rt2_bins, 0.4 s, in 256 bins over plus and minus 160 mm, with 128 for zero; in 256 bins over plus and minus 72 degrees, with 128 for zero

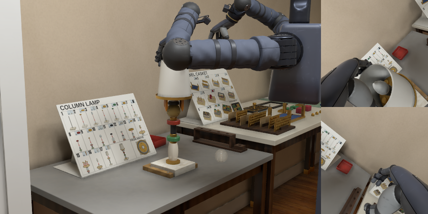R 427 -214 474, 0 0 -100, 98 -22 0, 50, tips 15 14 124, 24 79 125, 6 79 125, -10 40 67, -21 39 60. L 485 122 423, 0 -1 -100, -91 42 0, 96, tips 15 19 120, 21 -108 123, 4 -103 125, -12 -99 122, -28 -101 104. Base. Camera -209 1562 560, 45 -87 -19, -89 -46 0

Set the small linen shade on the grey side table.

0 128 128 128 128 128 128 121 128 128 128 128 128 128 128 128 128 128 128 128 128 128 128 128 128 128 128 128 128 14 127 115 131 128 137 131 128 128 128 128 125 128 128 128 128 128 128 128
